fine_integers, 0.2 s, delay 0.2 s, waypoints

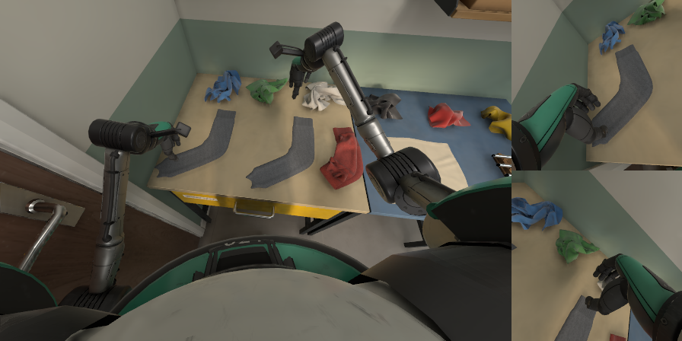R 611 -215 926, 0 0 -100, 99 -14 0, 43, tips 16 17 124, 21 75 125, 4 76 125, -13 76 122, -28 78 109. L 433 192 883, 0 -1 -100, -100 -6 0, 41, tips 15 -19 124, 21 -75 125, 4 -75 125, -13 -76 122, -28 -78 109. Base. Head -8 57. Camera 103 -9 1320, 46 -7 -88, -13 -99 1
61126,-21507,92647,23710,20581,14,4325,1557,1749,12415,2076,7546,12511,386,7602,12519,-1261,7646,12183,-2796,7816,10929,43337,19159,88308,22824,-21477,77,4107,1463,-1887,12416,2089,-7487,12546,389,-7501,12524,-1279,-7591,12187,-2768,-7781,10944,0,0,0,-1316,10010

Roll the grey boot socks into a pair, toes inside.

61680,-17155,92212,23866,20405,56,4342,1540,1697,12411,2070,7466,12507,389,7608,12516,-1255,7567,12180,-2785,7753,10927,43340,19364,88050,22695,-21629,219,4147,1471,-1865,12417,2087,-7546,12544,391,-7559,12520,-1278,-7599,12186,-2769,-7797,10943,-5,17,8,-1316,10010
